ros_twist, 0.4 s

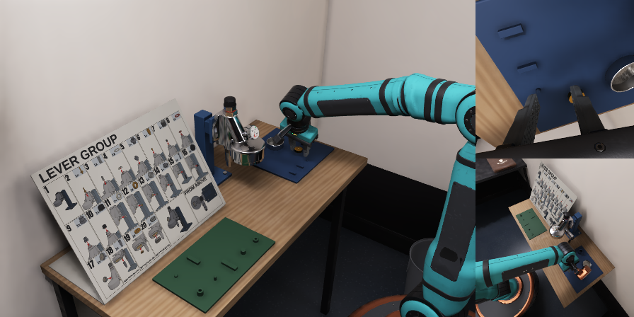R 631 16 56, 24 -30 -92, 93 34 13, 40. Base. Camera -399 919 906, 70 -45 -55, -55 -84 -1

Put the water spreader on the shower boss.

twist: {linear: {x: 0.089, y: -0.071, z: -0.008}, angular: {x: 0.59, y: 0.38, z: -0.24}}
gripper: {position: 0.040}
cmd_vel: {linear: {x: 0.000, y: 0.000}, angular: {z: 0.000}}
